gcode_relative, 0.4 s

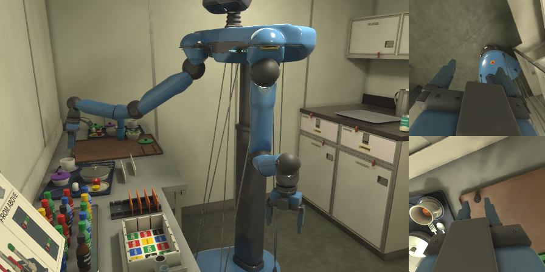R 553 -669 969, 15 -9 -99, -53 -85 0, 35. L 246 453 865, 0 0 -100, 34 -94 0, 94. Base. Camera 1083 988 1445, -64 -72 -26, -75 67 -1

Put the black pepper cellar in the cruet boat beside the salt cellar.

T1 G91 G1 X0.9 Y0.6 Z-19.8
